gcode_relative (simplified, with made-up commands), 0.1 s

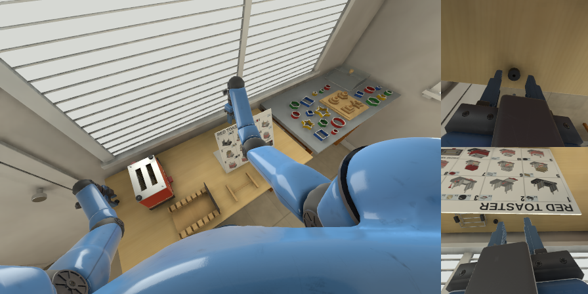R 672 -256 293, 0 0 -100, -44 90 0, 36. L 479 512 38, 0 0 -100, -97 -23 0, 46. Base. Camera 99 -19 914, 54 -15 -83, -27 -96 0

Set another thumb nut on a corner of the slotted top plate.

T2 G91 G1 X-0.2 Y-0.1 Z-5.5
